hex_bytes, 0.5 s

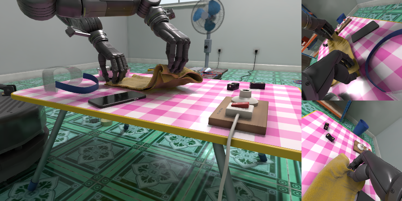R 81 86 646, 1 100 0, 76 -1 -66, 2, tips 14 34 125, 21 51 126, 3 52 125, -13 47 122, -27 49 109. L -146 139 750, 3 100 -2, -79 4 61, 25, tips 15 -27 124, 21 -66 125, 4 -67 125, -13 -67 122, -28 -69 109. Camera 492, 0 28 96, 100 1 0

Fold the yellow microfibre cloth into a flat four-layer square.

800800800800800800FFF800800800800800800800800800800800800800800800808804824800800800BD3800800800800800800800800800800800800800800800
